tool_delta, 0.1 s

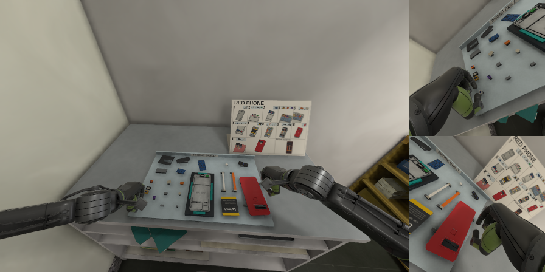R 242 487 301, 0 100 1, -7 -1 100, 5, tips 17 33 106, 18 61 108, 6 44 75, -10 40 66, -21 39 60. L -251 531 264, 0 100 0, -1 0 -100, 3, tips 17 -34 106, 18 -61 107, 7 -43 74, -10 -40 66, -22 -39 59. Base. Camera 559, 0 61 79, 100 0 0

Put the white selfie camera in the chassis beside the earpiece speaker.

R500500500500500500501t500500500i500500500m500500500l500500500 L504498507500500506501t500500500i500500500m500500500r500500500l500500500 B500500500
